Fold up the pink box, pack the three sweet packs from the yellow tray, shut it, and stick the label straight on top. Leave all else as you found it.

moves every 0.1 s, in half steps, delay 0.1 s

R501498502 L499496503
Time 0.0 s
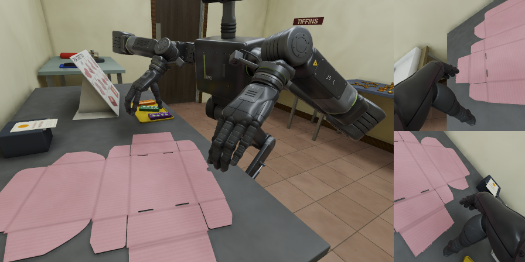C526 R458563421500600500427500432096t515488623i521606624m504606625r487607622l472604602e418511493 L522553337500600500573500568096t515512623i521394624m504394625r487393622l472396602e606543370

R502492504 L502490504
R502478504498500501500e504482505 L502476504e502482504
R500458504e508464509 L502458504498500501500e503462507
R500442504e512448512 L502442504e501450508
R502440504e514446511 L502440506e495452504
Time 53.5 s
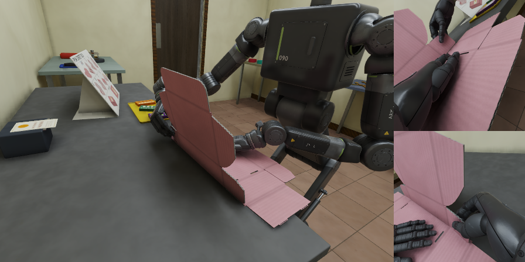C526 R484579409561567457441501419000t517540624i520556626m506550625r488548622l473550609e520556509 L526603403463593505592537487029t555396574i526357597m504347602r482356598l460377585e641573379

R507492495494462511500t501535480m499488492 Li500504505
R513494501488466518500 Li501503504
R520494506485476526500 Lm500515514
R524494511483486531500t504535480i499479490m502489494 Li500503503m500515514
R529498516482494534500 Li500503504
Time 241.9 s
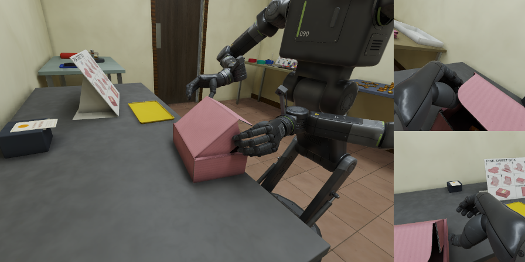C526 R503551429470572438406468509051t515514624i521580626m504579625r487580622l472582609e540520535 L532562366406535497507527596000t516464625i521447625m504450624r488437621l473450610e642545348

R465448480535480491500
R481452476535480491500
R496454471535480491500e443468453
R516458462535480491500e444478435
R528460453535482491500e443486420
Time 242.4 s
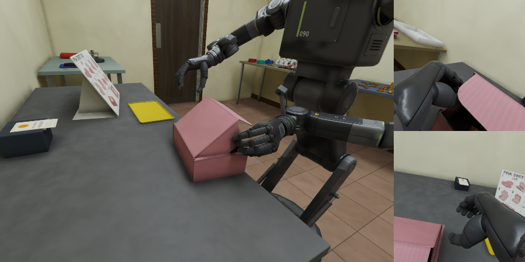C526 R498540424485590459404476484050t515514624i521580626m504579625r487580622l472582609e525512525 L532562366406535497507527596000t516464625i521447625m504450624r488437621l473450610e642544348

R544466435531480495500e449498398
R554474422527478501500
R563488425520480515500
R564498435513486529500
R561506450504490540500
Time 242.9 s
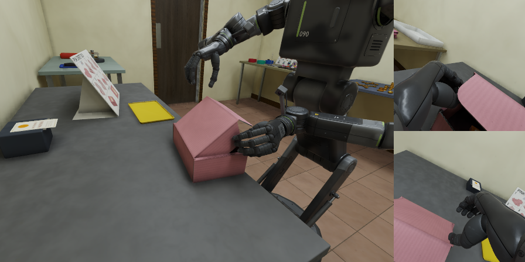C526 R510534409486597478409479464050t515514624i521580626m504579625r487580622l472582609e517514500 L532562366406535497507527596000t516464625i521447625m504450624r488437621l473450610e642545348

R556510458500494541500e507526431
R554514470498494540500
R551514478494496537500
R535508489495496524500
R515502495
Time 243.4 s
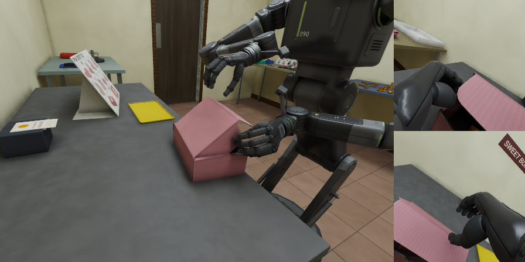C526 R522536400456587476423450460050t515514624i521580626m504579625r487580622l472582609e520521487 L532562366406535497507527596000t516464625i521447625m504450624r488437621l473450610e642545348

hold
R498500501
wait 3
R498500501
hold
hold
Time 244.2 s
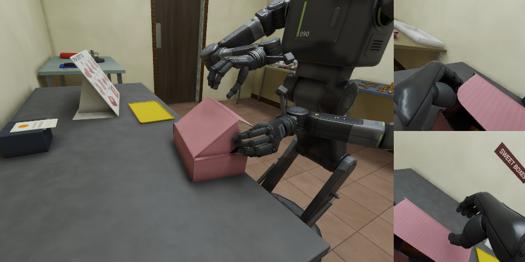C526 R523537400455586476424449459050t515514624i521580626m504579625r487580622l472582609e520521487 L532562366406535497507527596000t516464625i521447625m504450624r488437621l473450610e642545348

hold
R510506487502502499500
R519514472501504497500
R525522463502504495500
R523528462502502495500e516514456
R517534469504502494500
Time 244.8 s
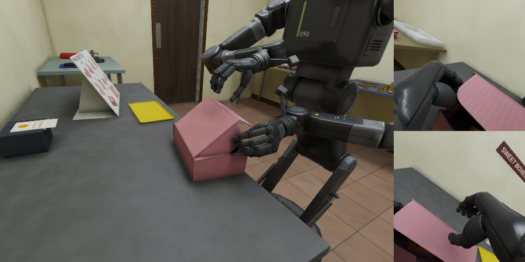C526 R526540395456587478422451461050t515514624i521580626m504579625r487580622l472582609e523524479 L532562366406535498508527596000t516464625i521447625m504450624r488437621l473450610e642545348

R510536474502502495500
R504540483504502494500
R499540492502500495500
R497526499502500495500
R496512502 L498498501500500500500
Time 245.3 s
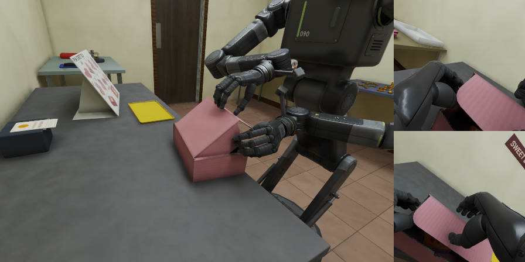C526 R528549390460590480420455460048t514516624i521580626m504579625r487580622l472582609e526527477 L532562366406535497508527596000t516464625i521447625m504450624r488437621l473450610e642545348

R496506502500500500500t502497501
hold
Rt502497501
R498502501t502496501 L501496502
Lt499495498i499504498
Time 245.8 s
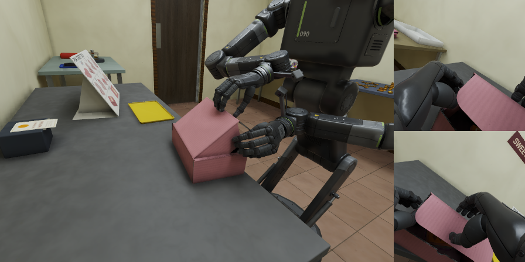C526 R528550390461590481419456460049t514515624i521580626m504579625r487580622l472582609e526527477 L532562366406535497507527596001t516464625i521447625m504450624r488437621l473450610e642545348

Lt500501500i500501500
Rt502498500 Li500499500m500499500r500499500l500499500
Rt502499500 Lt500501500i500498500m500498500r500498500l500498500
Lt500501500i500497500m500497500r500497500l500497500
Lt500502500i500497500m500496500r500497500l500496500
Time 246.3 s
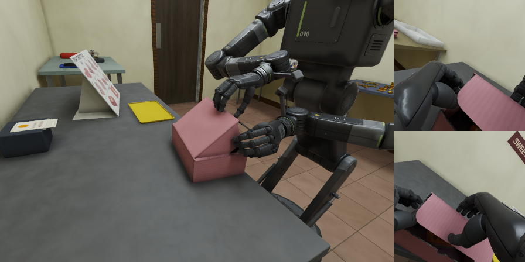C526 R528550390461590481419456460052t515513625i521580626m504579625r487580622l472582609e526527477 L532562366406535498508527596005t516466625i521445625m504448623r488435621l473448610e642545348

Lt500508499i500491500m500489501r500491500l500488500
Rt501501500 Lt499515499i500486500m500485501r500487501l500484500
Rt501501499 Lt500521498i500483500m500482501r500483501l499479500
Lt500525498i500482500m500481501r500483501l499484501
Lt500525498i500482500m500482501r500482500l499480499
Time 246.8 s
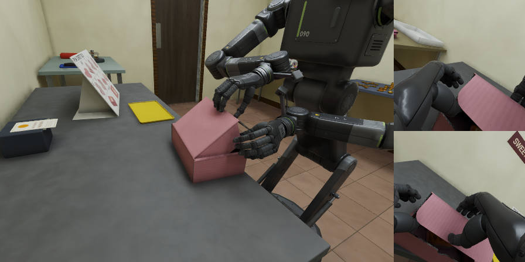C526 R528550390461590481419456460052t516513624i521580626m504579625r487580622l472582609e526527477 L532562366406535498508527596048t515488623i521425625m504426625r488415622l472424610e642545348

Rt501501500 Lt500515500i500483500m500481500r500485499l501485498
Rt500501500i500499499 Lt500508501i500485500m500484500r500488499l501483495
Rt500502500 Lt500501502r500492500
Ll500494498
Lr499500500
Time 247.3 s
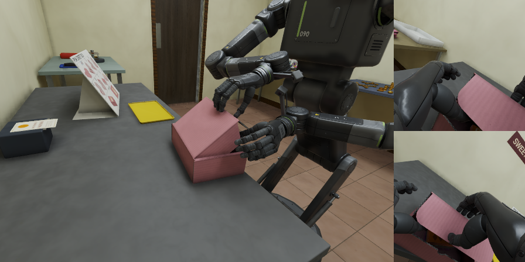C526 R528550390461590481419456460051t516513624i521580625m504579625r487580622l472582609e526528477 L532562366406535497508527596085t515504624i521404625m504404625r488396622l472403606e642545348

Lr500503500
Ri500498500 Lr500504500
Rt499502501 L510500502r500504500
Ri500498501 L529504507r500504500
L546506500
Rt499502500 L551506482498502496500
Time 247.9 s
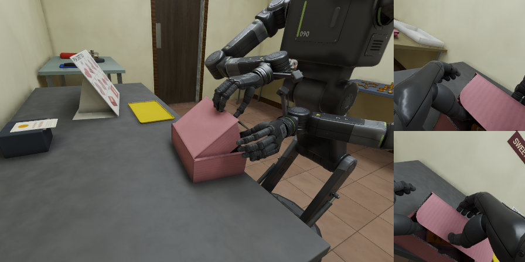C526 R528550390461590481419456460050t515514625i521580625m504579625r487580622l472582609e526527477 L535563366406535498508527596084t515503625i521404625m504404625r488402622l472402606e646544347

L550500450497506493500
L547498418496512486500e552430419
L532496412495518478500e541414408
L506494439491526469500
Rt500500499i500498499 L480494465490530463500
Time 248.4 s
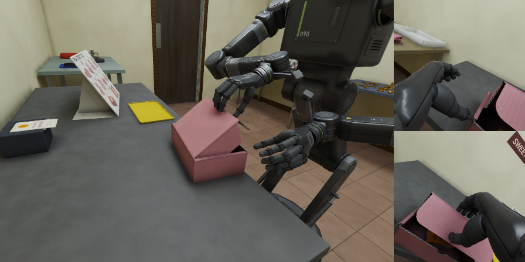C526 R528550390460590481420456460049t515515625i521580626m504579625r487580622l472582609e526527477 L546563352411546505520528594084t515503625i521404625m504404625r488402622l472402606e656528330

L463494479489532459500
L452492479491532458500
R499500503i500498500 L448492481491532458500
Rt500499500 L447494479489532459500
L446494482488534457500
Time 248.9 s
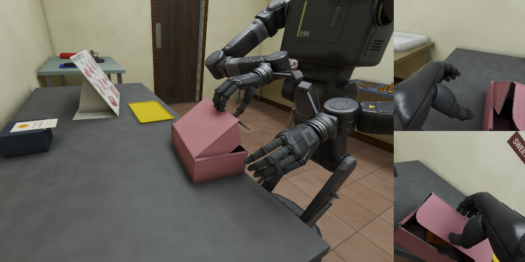C526 R528550390460590481419456460050t515515624i521579625m504579625r487580622l472582609e526527477 L537563346436574521553523582084t515503625i521404625m504404625r488402622l472402606e647516319

L447496484487534460500e427448466
L448494486484534463500
L453496492483538466500
Rt500500501 L460496498483542470500
Rt500500501 L467498504483544475500
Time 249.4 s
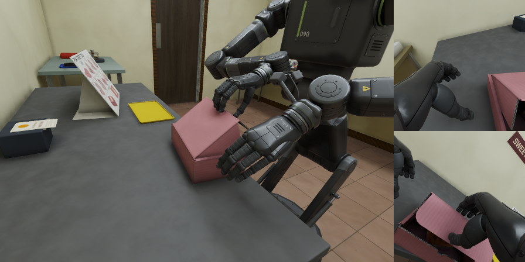C526 R528550390461590481419456460050t515514624i521579625m504579625r487580622l472582609e526528477 L526563342470592525580511559084t515503625i521404625m504404625r488402622l472402606e629504313

L469500509484546479500
Ri500499500 L471502513486548482500
L469502514487550486500
L470504515489550490500e445466504
L470504515491552493500
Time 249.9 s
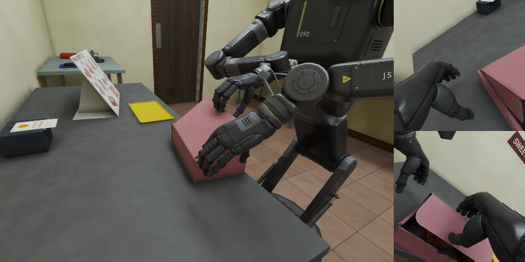C526 R528550390461590481419456460050t515514625i521579625m504579625r487580622l472582609e526528477 L518565344494598520598502521084t515503625i521404625m504404625r488402622l472402606e615496313

Ri500500501 L470506515496552500500
Rt500500499 L469508514501552506500
L468512512508548514500
L469512509512546519500
Ri500500499 L472516510516544521500
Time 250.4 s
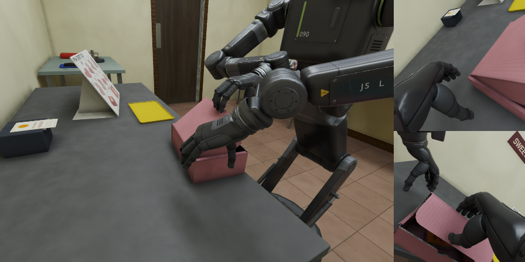C526 R528550390461590481419456460050t515514624i521579626m504579625r487580622l472582609e526528477 L510567347499598522598506479084t515503625i521404625m504404625r488402622l472402606e606499317

L471520513517544525500
L473530527517536523500
L479536542511520515500
L486538554
Rt500500501 L492536558501502502500
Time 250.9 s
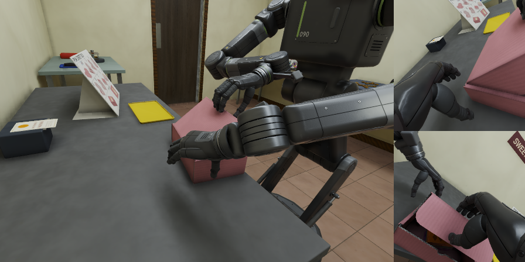C526 R528550390461590481419456460050t515514624i521579625m504579625r487580622l472582609e526528477 L504574353492593535586525455084t515503625i521404625m504404625r488402622l472402606e600513327

L497528549
L499514527
hold
hold
hold
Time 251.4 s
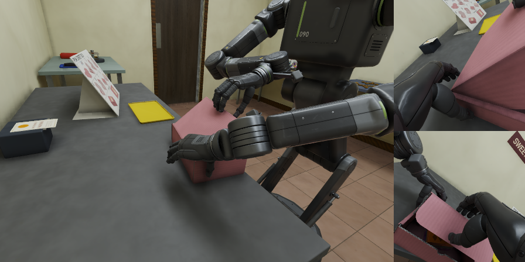C526 R528550390461590481419456460050t515514625i521580625m504579625r487580622l472582609e526528477 L503579361491593535585525455084t515504625i521404625m504404625r488402622l472402606e599516330

hold
hold
L502496504
Rt501500499
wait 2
R500496500 L509500505
R497494499501498497500 L516500506500498500500
R495494498 L520500506
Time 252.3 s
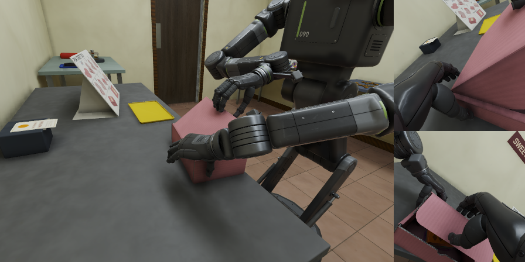C526 R528550390461590481419456460051t515514624i521580625m504579625r487580622l472582609e526527477 L503579361491593535585525455085t514504625i521404625m504404625r488402622l472402606e600516329

R494494496500498500500 L520500506500496500500e518492486
R487494495497498508500t500500501
R477496492493500514500t500501501e491488504 L505498502
R468508492
R466518493498500501500
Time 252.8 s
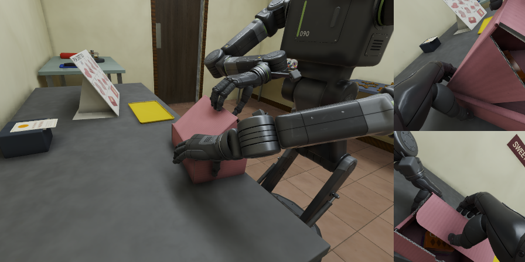C526 R525549388458588479422453460052t515513625i521579625m504579625r487580622l472582609e525526477 L507580362491593535586525456085t514504625i521403625m504404625r488402622l472402606e603515327

R473528494504500489500
R482532495508500483500t500502500
R492524497t500502500
R497510499502500495500
Rt501502500
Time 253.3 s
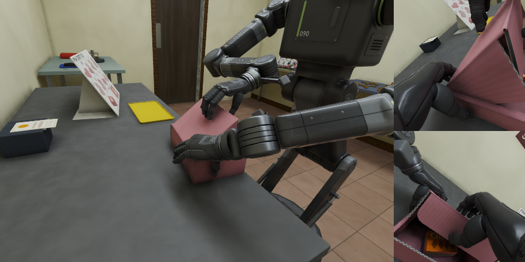C526 R519555387464592482418460458051t514514625i521579625m504579625r487580622l472582609e524526478 L506580362491593535587525457085t515504625i520403625m504404625r488402622l472402606e603515327

hold
hold
R507514506495500513500t501503499
R515528509490500526500e513518505 Li502502501
R519540509487500536500e521526504
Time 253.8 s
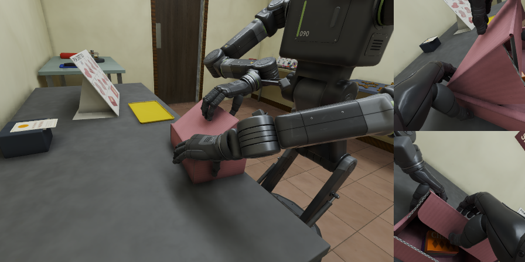C526 R520558387458588480421453460050t515515624i521580625m504579625r487580622l472582609e526527479 L506580362491593535587525457085t515504625i521402625m504404625r488402622l472402606e603515327

R521540508485500537500t501501500e524526500
R521532513491498524500
R517518519496498506500t501501501
R510502522504500485500t501501501
R506494524511500469500
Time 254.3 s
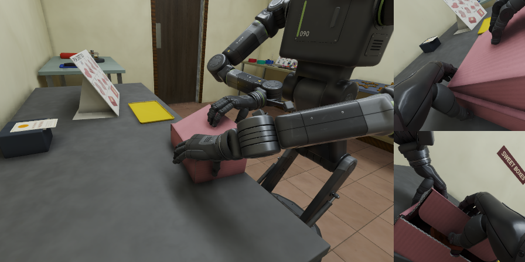C526 R524564390447581475428442462053t516514624i521582625m504581625r487580622l472582609e529531481 L507580362491593535586525456084t515504625i522404626m504404625r488402622l472402606e603515327

R504488520516500462500i500497500 Li499500500
R503490516517500460500t500506499i500498500r500496500l500496500e483484507 Li499499499
R503496507518502462500t499510499i500496500e485484496
R503502503517504464500m500496500e491488489
R508516503516504467500
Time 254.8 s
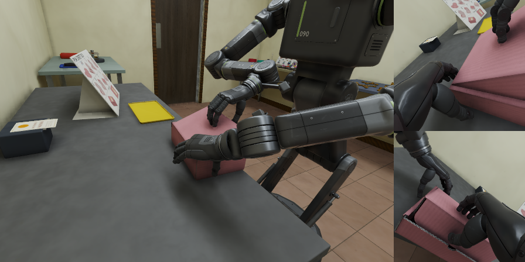C526 R526563393476596488414473457052t515515624i521581625m504583625r487577622l473578609e526528482 L506579362491593535586525456085t515504625i521404625m504404625r488402622l472402606e603515327

R509528505514502472500
R509534505510500478500t500506499i500496500r500498500l500499500
R505530502507500486500t501507499i500496500m500494499l500498500
R503520503503500492500t500505500r500498500
Rt500503500r500498500l500498500
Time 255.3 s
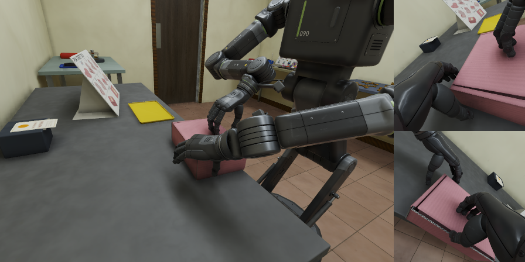C526 R528569394492600496411491456041t515521624i521578625m504578625r487574622l473576609e527529482 L507580362491593535586525456085t515504625i521403625m504404625r488402622l472402606e603515327

Rt500499500i500499500m500499500
Rt500497500
hold
Rt500496501
Ri500501500
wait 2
R503484503t501505499i500495499m500498500 L491488493t500495500i500507500m500506500r500505500l500504502
R503464507t501513498i499491499m500496500 L487474484498500501500t500490500i500512500m500511500r500511500l500509503
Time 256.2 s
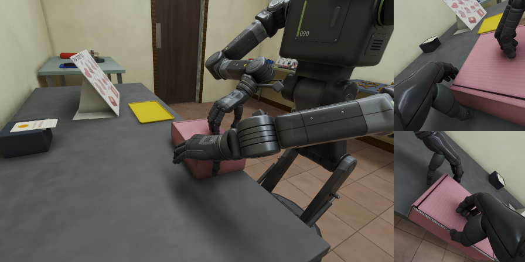C526 R527569394493600496411492456040t515522624i521578625m504577625r487573622l473575609e527529482 L506580362491593535586525456084t515503625i521404625m504404625r488403622l472402606e602515327

R499448522496500506500t501516497i499490499m500494500r500498500l500497500e483484512 L494452472494496496500t500489500i500513500m500512500r500512500l500511503
R490448548495504513500t501514497i500491499m500494499r500496500l500496500e481482537 L513438464490492491500t500490500i500513500m500512500r500512500l500510501
R479454572491506519500t499493502i501501501m500499500r500498500l500498500e483482566 L526420454484488487500t500490500i500513500m500512500r500512500l500511500
R470464587490506522500i500500501m500497501r500497500l500497500e489480590 L537414454481488486500t500491500i500512500m500512500r500512500l500512500
R458478594490506522500t500503500i500496500m500498500e493476604 L547410469479494492500t500491500i500505500m500505500r500510500l500506500
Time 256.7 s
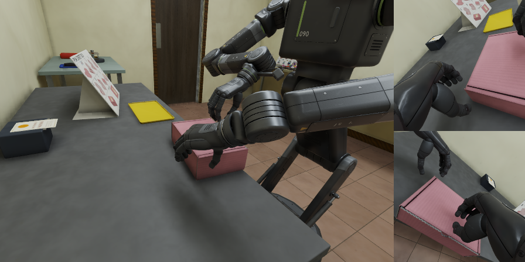C526 R525558404483598492411482459021t516533623i521568625m504570625r487570622l473572609e523525493 L508566352495596527590516460047t515487625i521425625m504424625r488422622l473420609e606500317

R450484591490508522500t500496501i500499500m500499500e497472604 L559416494480504498500t500490500i500504500m500505500r500505500l500506500
R440492587494508520500m500499500e500466600 L574436525483522507500t501492498i500505499m500504499r500503500
R431496587495508518500e506460600 L583456540486536513500t500499500i500501500m500502500l500502500
R436500574497508514500e509462586 L572478541488536512500t500498500i499500500l500501500
R464500544 L536490523t501486497i499505499m500503499
